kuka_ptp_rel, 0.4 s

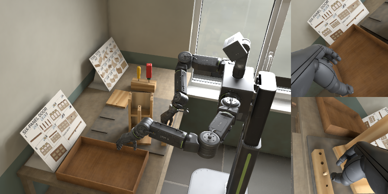R joints 93 6 -113 109 46 -53 79, 408 131 922, -1 0 -100, 71 70 -1, 10, tips 13 23 104, 13 55 106, 5 36 62, -8 34 55, -18 33 50. L joints 89 81 -85 90 84 -58 11, 539 482 1050, -1 -1 -100, -100 0 1, 61, tips 12 -2 105, 18 -76 105, 3 -76 105, -11 -77 102, -23 -78 91. Torso joints 748. Base. Camera 168 1482 2134, 22 -78 -58, -96 -28 2

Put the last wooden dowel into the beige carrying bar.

R: PTP_REL {A1 -1.56, A2 -0.18, A3 -0.49, A4 -0.92, A5 -1.52, A6 0.22, A7 0.08}
L: GRIP(61.6)
